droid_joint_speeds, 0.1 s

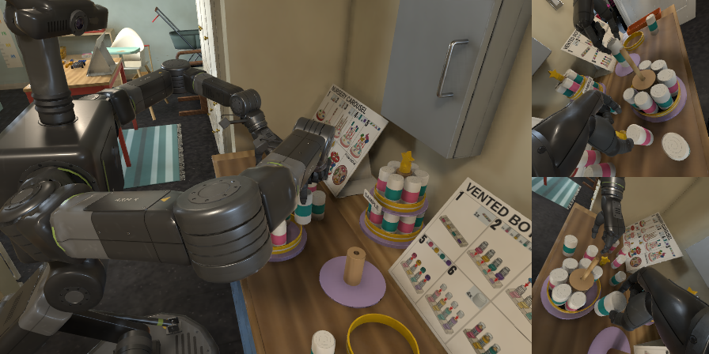R joints 114 37 -106 94 114 -49 -15, 522 -73 209, 0 0 -100, 42 91 0, 21, tips 15 21 124, 15 71 125, 7 43 64, -10 41 57, -21 41 52. L joints 103 51 -100 108 94 -47 -1, 487 130 148, 1 0 -100, -54 84 -1, 36, tips 15 -12 124, 15 -81 125, 6 -43 74, -10 -41 64, -22 -40 57. Torso joints 236. Base. Camera 277 -700 675, 20 82 -53, 97 -24 -2

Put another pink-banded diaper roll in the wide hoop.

[0.08, -0.20, -0.07, -0.03, 0.28, 0.00, -0.32, 0.93, 0.000, 0.000, 0.000, 0.000, 0.000, 0.000, 0.000, 0.000, 0.000, 0.000, 0.000, 0.000, 0.000, 0.000, 0.000, 0.02, 0.06, 0.00, 0.05, -0.03, -0.01, 0.05, 0.63, 0.000, 0.000, 0.000, 0.000, 0.000, 0.000, 0.000, 0.000, 0.000, 0.000, 0.000, 0.000, 0.000, 0.000, 0.000, -0.006, 0.000, 0.000, 0.00]
